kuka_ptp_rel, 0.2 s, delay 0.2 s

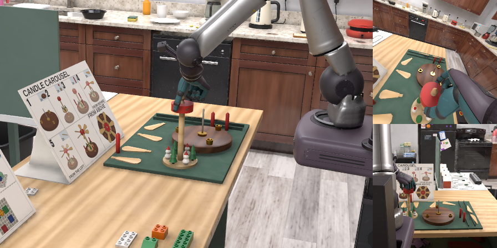R joints -15 28 1 108 129 -59 -25, 516 -18 205, 32 -6 -94, -17 -98 1, 41, tips 15 7 124, 15 83 125, 6 44 69, -10 40 61, -21 39 55. Torso joints 779. Base. Camera -16 1450 689, 31 -89 -33, -94 -35 4

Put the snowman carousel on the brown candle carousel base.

PTP_REL {A1 0.15, A2 -0.69, A3 0.09, A4 0.04, A5 0.24, A6 -0.39, A7 -0.60}
GRIP(26.0)
SET_middle({middle_x 0.0, middle_y 0.0, middle_z -1.8})
SET_ring({ring_x 0.1, ring_y 0.8, ring_z -1.5})
SET_little({little_x -0.4, little_y 1.0, little_z -1.2})
